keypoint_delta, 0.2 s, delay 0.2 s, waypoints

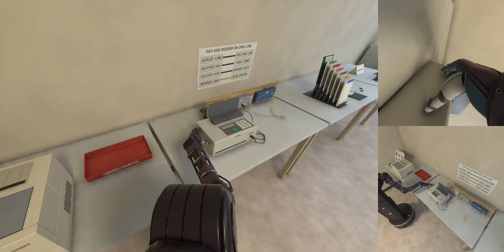R 77 598 645, 70 54 47, -56 0 83, 81, tips 15 -10 103, 18 88 105, 4 90 105, -11 90 103, -24 88 86. Base. Head -80 39. Camera 678, 0 62 78, 100 -1 0

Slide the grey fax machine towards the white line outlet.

R528502512496501505508502490t488507500i499502499m499500500r493487503l501500501 B500500500 E503501
